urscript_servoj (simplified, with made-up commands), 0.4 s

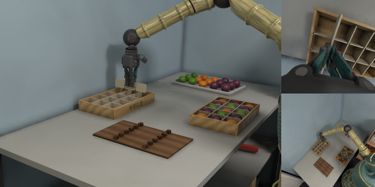R joints 123 26 28 76 -44 -61 34, 897 -305 878, 0 0 -100, 23 97 0, 3. Torso joints 542. Base. Camera 255 1309 1321, 33 -90 -28, -94 -35 3
servoj([2.1502, 0.4553, 0.4921, 1.3340, -0.7689, -1.0576, 0.5955])
rq_move(247)
set_torso([0.542])
set_base([0.000, 0.000, 0.0000])

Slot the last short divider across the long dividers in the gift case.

servoj([2.1309, 0.4515, 0.4847, 1.3344, -0.7700, -1.0333, 0.5960])
rq_move(255)
